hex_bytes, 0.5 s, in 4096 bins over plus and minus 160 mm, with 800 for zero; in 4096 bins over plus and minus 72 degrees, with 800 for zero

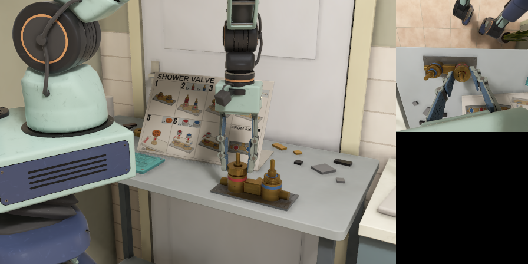R 87 376 919, 0 100 0, -97 0 24, 46. Base. Camera 450, 0 31 95, 100 1 0

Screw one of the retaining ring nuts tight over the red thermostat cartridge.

8077F78017FF802C6BB57800800800
